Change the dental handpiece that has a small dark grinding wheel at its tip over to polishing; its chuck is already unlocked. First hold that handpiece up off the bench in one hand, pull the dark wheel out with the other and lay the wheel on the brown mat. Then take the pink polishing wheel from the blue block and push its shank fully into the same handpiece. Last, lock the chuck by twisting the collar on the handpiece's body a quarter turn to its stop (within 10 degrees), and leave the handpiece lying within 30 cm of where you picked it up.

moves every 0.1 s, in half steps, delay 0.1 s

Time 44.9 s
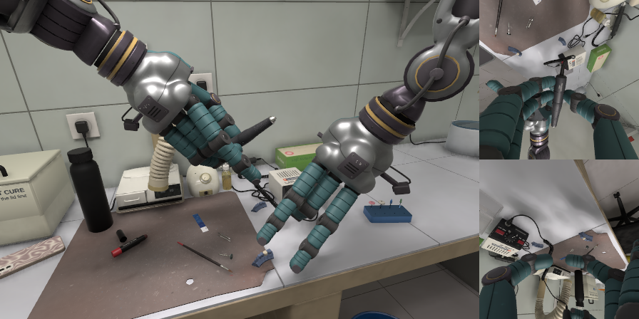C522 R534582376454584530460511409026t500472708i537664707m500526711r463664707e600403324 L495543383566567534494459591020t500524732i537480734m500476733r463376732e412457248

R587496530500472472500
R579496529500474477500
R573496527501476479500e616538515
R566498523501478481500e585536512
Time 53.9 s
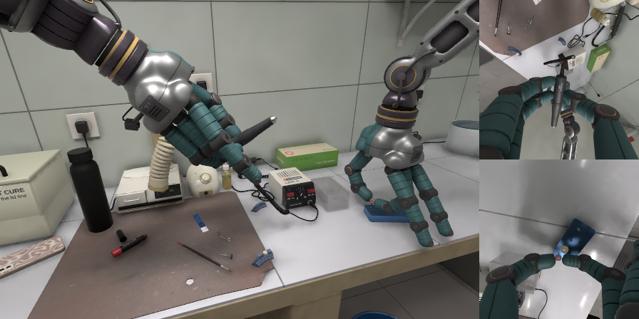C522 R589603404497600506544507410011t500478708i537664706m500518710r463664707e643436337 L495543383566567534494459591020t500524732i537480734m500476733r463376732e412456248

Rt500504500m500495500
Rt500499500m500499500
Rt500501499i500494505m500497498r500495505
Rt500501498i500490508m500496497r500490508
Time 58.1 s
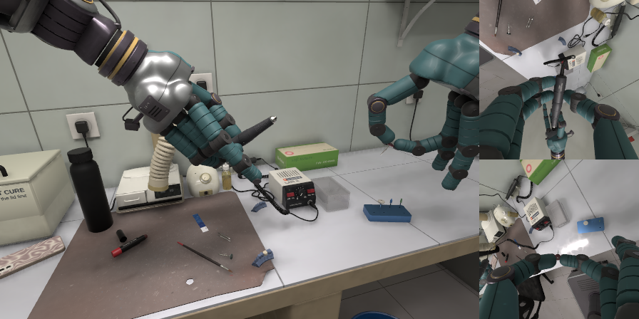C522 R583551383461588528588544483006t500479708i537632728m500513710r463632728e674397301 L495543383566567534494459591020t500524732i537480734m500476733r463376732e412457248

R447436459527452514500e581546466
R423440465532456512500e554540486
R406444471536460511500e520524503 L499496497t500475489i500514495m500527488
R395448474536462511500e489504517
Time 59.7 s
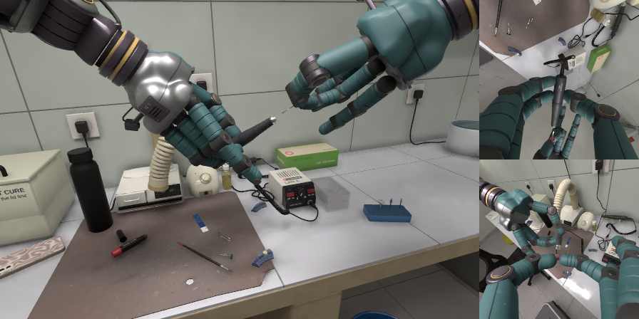C522 R526525370424556532556533576006t500479708i537632728m500513710r463632728e660394307 L495544383566567534494459591020t500523732i537480734m500475733r463376732e412456248

hold
hold
hold
hold
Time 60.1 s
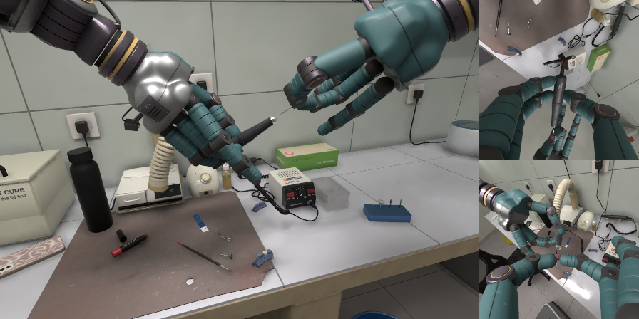C522 R526526370424556533557533576006t500479708i537632728m500513710r463632728e659394308 L495544383566567534494459591020t500523732i537480734m500475733r463376732e412456248

R496500499
R492506499
R491506501
R496504500
L501494498
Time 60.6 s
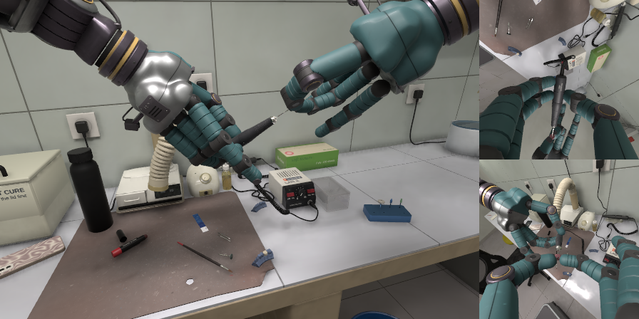C522 R524527371424556533557533576006t500479708i537632728m500513710r463632728e657395309 L495544383566567534494459591020t500523732i537480734m500475733r463376732e412456248

hold
hold
R501496498
hold
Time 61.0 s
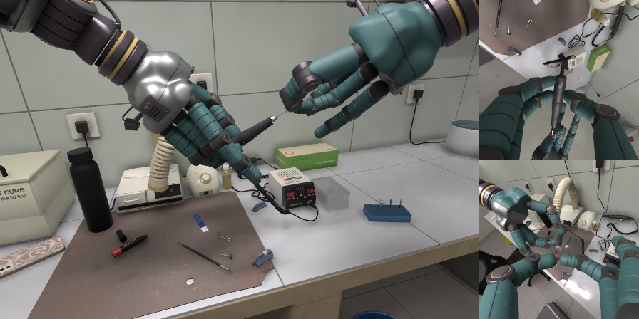C522 R524527371424556533557533576006t500479708i537632728m500513710r463632728e657394309 L495543383566567534494459591020t500523732i537480734m500475733r463376732e412456248

hold
hold
R498498499
R496500500
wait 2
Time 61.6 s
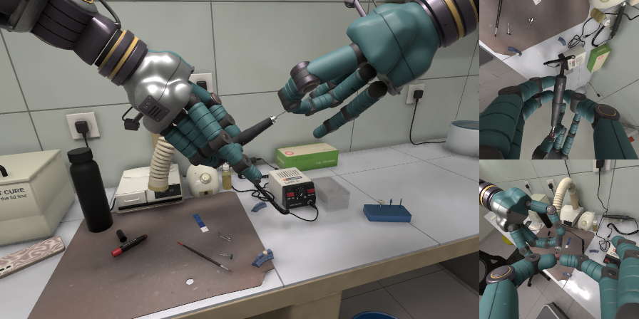C522 R523528371424556533557533576006t500479708i537632728m500513710r463632728e656395310 L495543383566567534494459591020t500523732i537480734m500475733r463376732e412456248

hold
hold
hold
R501498498
hold
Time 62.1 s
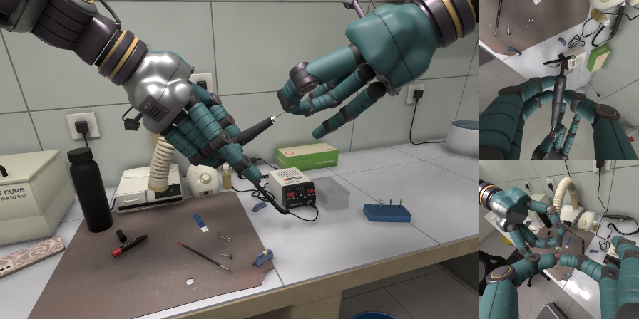C522 R523528371424556533557533576006t500479708i537632728m500513710r463632728e656395310 L495543383566567534494459591020t500523732i537480734m500475733r463376732e412456248

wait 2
R501498498
R498500499
R496502500
R492504504
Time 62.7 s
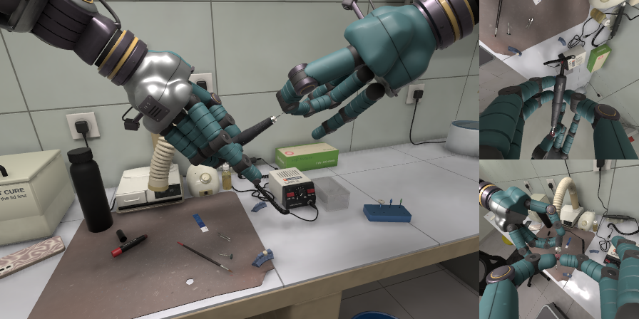C522 R523529371424556533557533576006t500479708i537632728m500513710r463632728e655395310 L495543383566567534494459591020t500523732i537480734m500475733r463376732e412456248

R492506504
R492506504
R495502502
R496500500
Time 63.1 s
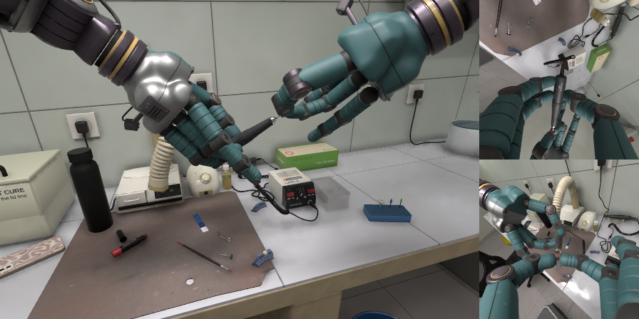C522 R521530372424556532556533576006t500479708i537632728m500513710r463632728e653396313 L495544384566567534494459591020t500523732i537480734m500475733r463376732e412456248

hold
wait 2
Rt500502499m500499499
Rt500499500m500499500
Rm500501500
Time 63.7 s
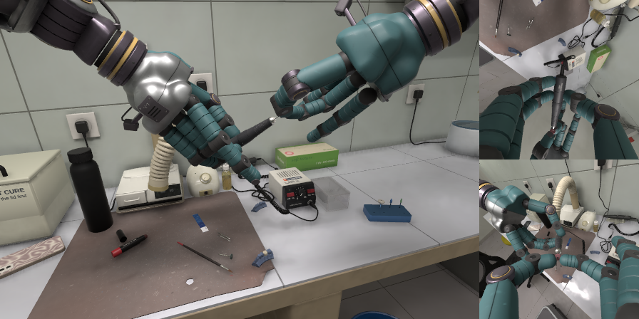C522 R520530373424556533557533576006t500480707i537632728m500514710r463632728e653396313 L495544384566567534494459591020t500523732i537480734m500476733r463376732e412456248

Rt500498500m500502500
Rt500497500m500503500
Rt500496500m500504500
Rt500490501i500513492m500512501r500513493
Rt500484502i500520487m500516501r500522486
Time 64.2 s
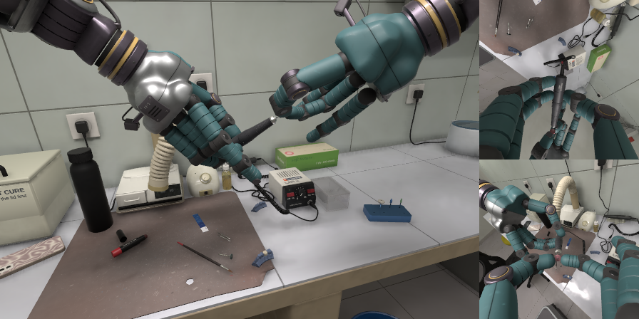C522 R520531373424556533557533576012t500476707i537632728m500517710r463632728e652396313 L495543383566567534494459591020t500523732i537480734m500475733r463376732e412456248

Rt500489501i500525484r500525484
Rt500495500i500520486r500518487
Ri500512491r500511491
Ri500506495r500505496
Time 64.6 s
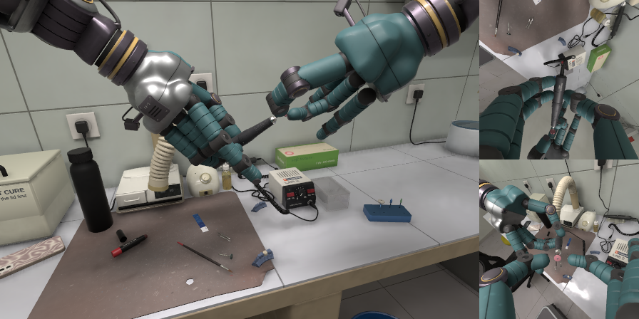C522 R520531373424556533557533576039t500465708i537660710m500532711r463659712e652396313 L495543383566567534494459591020t500523732i537480734m500475733r463376732e412456248

Rr500506494
Ri500502498r500506494
Rr500503497
hold
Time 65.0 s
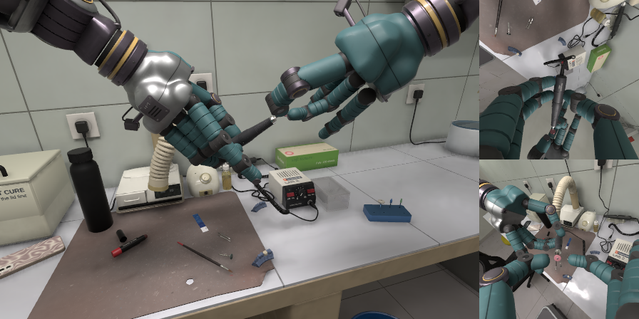C522 R520531373424556533557533576038t500465708i537663708m500532711r463663707e652396313 L495543383566567534494459591020t500523732i537480734m500475733r463376732e412456248

Ri500504496
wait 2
R500498500
R496500500
R488506504504498500500
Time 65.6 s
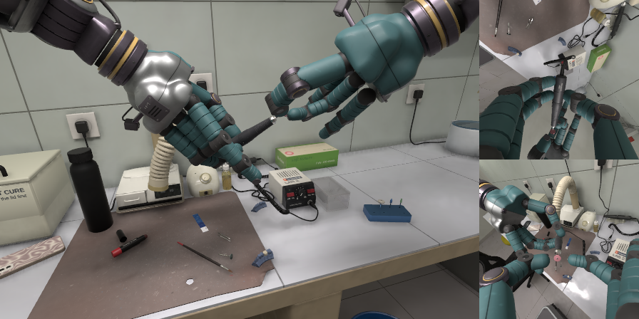C522 R520531373424556533557533576038t500465708i537661710m500532711r463664706e652396313 L495543383566567534494459591020t500523732i537480734m500475733r463376732e412456248

R480512508508496496500
R472518511515490493500
R465520515524486488500e439510526
R462524516532482484500e424506525
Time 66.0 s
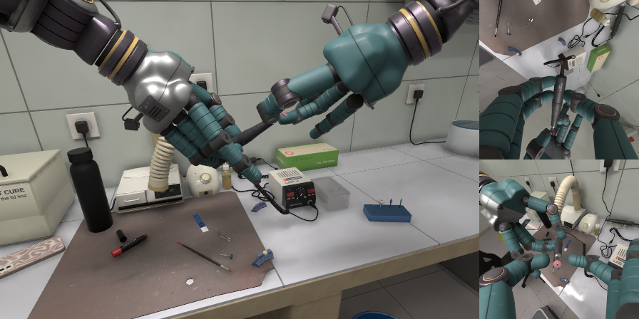C522 R515534375424556533553525581038t500465708i537661710m500532711r463664706e647398316 L495543383566567534494459591020t500523732i537480734m500475733r463376732e412456248

R460524515534480483500e413502523
R461522518533482485500e411502520
R465520515526484486500
R470520512519490490500
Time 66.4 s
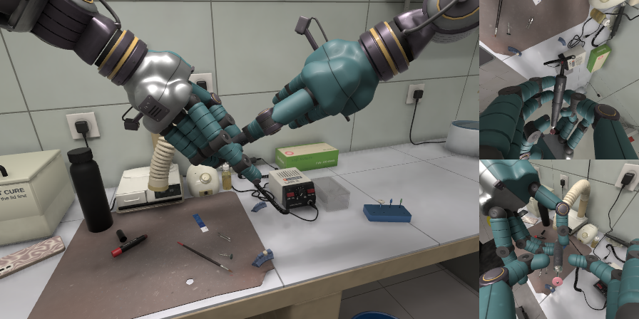C522 R507540379425556535542501591038t500465708i537661710m500532711r463664706e633399321 L495543383566567534494459591020t500523732i537480734m500475733r463376732e412456248

R474516512514494492500
R480512508
R487506506503500497500
R496502500
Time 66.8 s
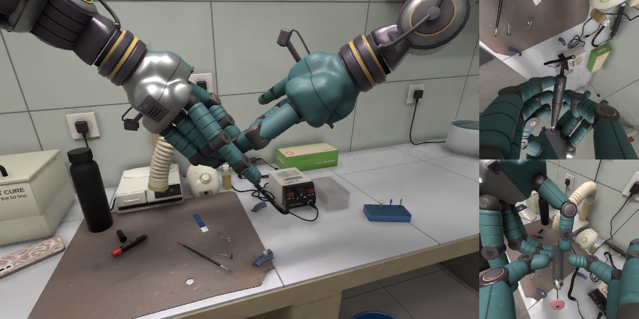C522 R502544381425556535538492592038t500465708i537661710m500532711r463664706e623401323 L495543383566567534494459591020t500523732i537480734m500475733r463376732e412456248

R500498500503500499500
hold
hold
hold
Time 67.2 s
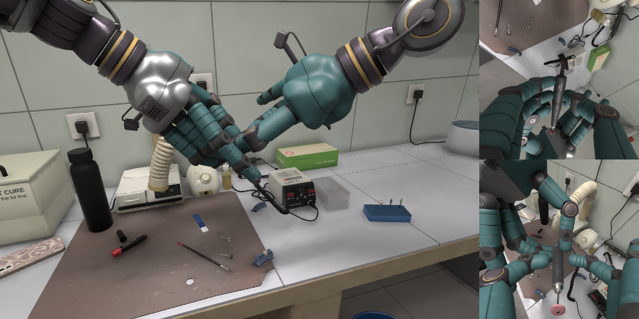C522 R501544381426556536537491592038t500465708i537661710m500532711r463664706e621401323 L495543383566567534494459591020t500523732i537480734m500475733r463376732e412456248

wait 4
Rt500505500i500503497m500495500
hold
Rm500495500
Rt500503500m500495500
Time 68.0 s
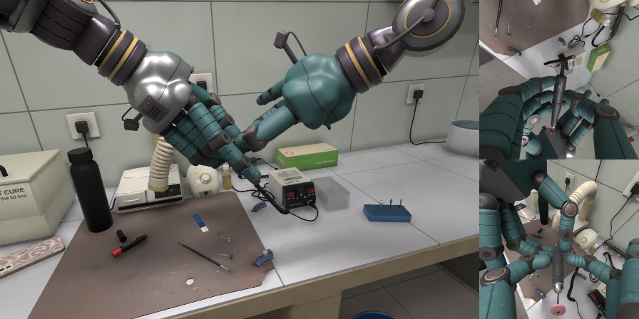C522 R501544381426556536537491592030t500469708i537660711m500527711r463664706e621401323 L495543383566567534494459591020t500523732i537480734m500475733r463376732e412456248

Rt500503500m500495500
Rt500503500m500495500
Rt500504500m500495500
R504496500t500499500m500495500
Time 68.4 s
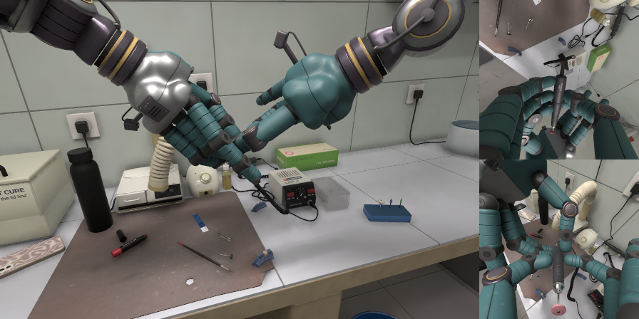C522 R501544381426556536537491592023t500471708i537659711m500523711r463664706e621401323 L495543383566567534494459591020t500523732i537480734m500476733r463376732e412456248

Rt500501499m500497498r500499501
Rt500504497i500501499m500493495r500492506
Rt500508496i500495504m500489493r500490508
Rt500509495i500491507m500488493r500490508
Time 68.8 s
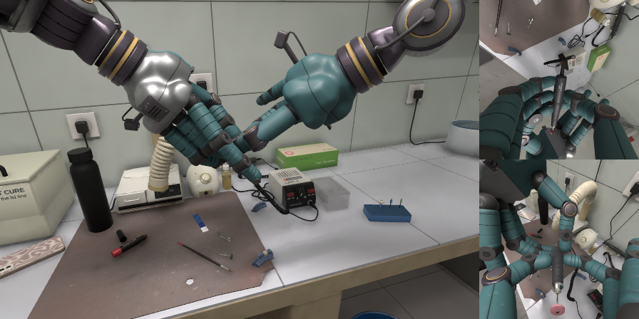C522 R501544382426556536537491592020t500472708i537658712m500520710r463660710e621401323 L495543383566567534494459591020t500523732i537480734m500475733r463376732e412456248

Rt500509496i500490508m500487494r500490508
Ri500493505r500490507
Ri500496502r500489507
Ri500498501r500489507
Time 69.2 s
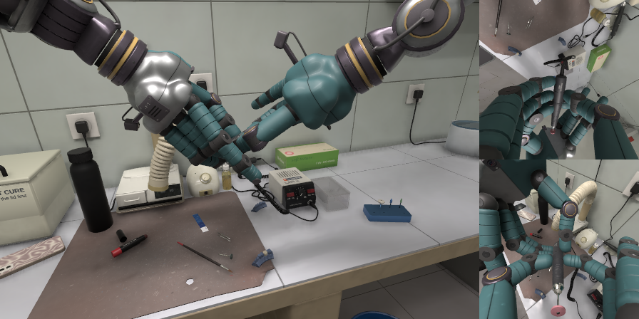C522 R501544382426556536537491592019t500473707i537644723m500520710r463648719e621401323 L495543383566567534494459591020t500523732i537480734m500476733r463376732e412456248

Rr500489507
R503496497499502502500i500504497r500489506
R503496497495504502500r500489506
R503496497487510506500r500489506
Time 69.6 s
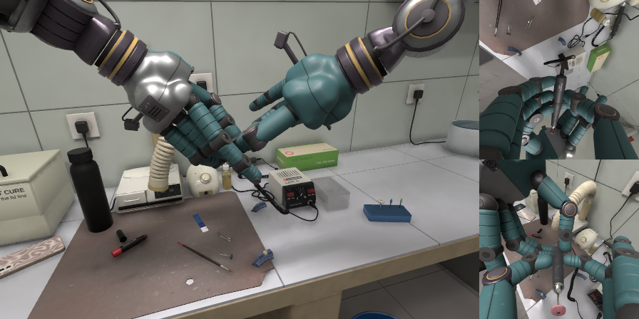C522 R501544382426556536538491592019t500473707i537637728m500520710r463634727e621401323 L495543383566567534494459591020t500523732i537480734m500475733r463376732e412456248

R503496499476518512500
R505496498468526518500
R505496498460530521500e541530515
R503496497457532523500
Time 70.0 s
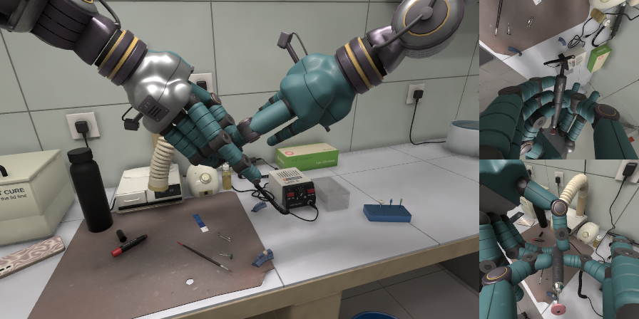C522 R501544382426557537551511585018t500473707i537635728m500519710r463626732e623402324 L495543383566567534494460591020t500524732i537480734m500476733r463376732e412456248

R503496497456532522500
R503496497457532523500
R503496497457532523500e529528513
R503498497457532524500e517520511
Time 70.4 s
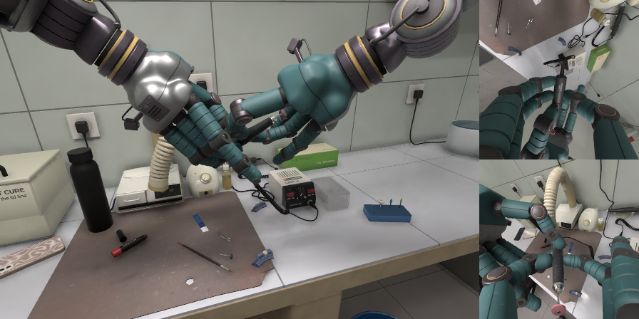C522 R501544381427557537565543563018t500473707i537635728m500519710r463625732e630406326 L495543383566567534494459591020t500524732i537480734m500476733r463376732e412456248

R501496496457532524500e504514508
R501496496457532523500e500508504
R501496496457532523500e497506503
R501496496457534523500e494504504
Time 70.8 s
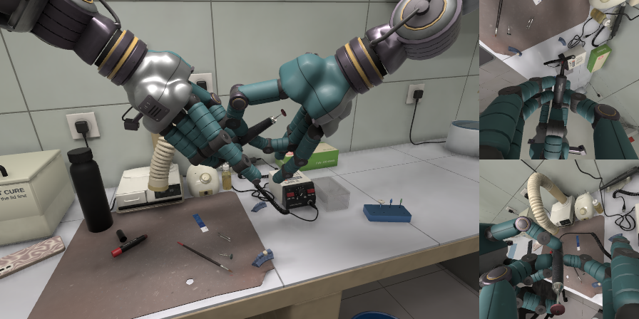C522 R501545381426557536567568530018t500473707i537635728m500520710r463625732e632407326 L495543383566567534494459591020t500524732i537480734m500476733r463376732e412456248

R501496496457534523500e494504504
R501494496460532521500e497504503
R501496496461530520500e500508504
R501494496463528518500e499506504
